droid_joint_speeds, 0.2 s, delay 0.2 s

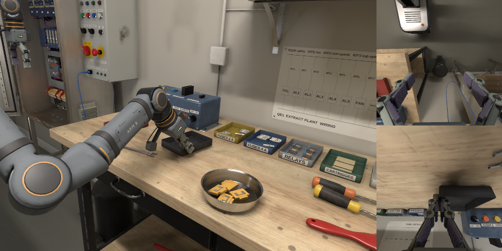R joints 10 42 105 33 -74 18, 587 -399 34, 62 -9 -78, 14 99 -1, 2. L joints -1 135 118 132 -70 21, 402 337 219, 0 0 -100, 0 100 0, 106. Torso joints 708. Camera -7 -849 382, 75 57 -34, 62 -78 5

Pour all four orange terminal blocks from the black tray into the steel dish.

[0.00, -0.01, 0.00, -0.01, 0.00, 0.00, 0.82, 0.00, 0.01, 0.00, 0.01, 0.01, 0.00, 0.00, 0.000]
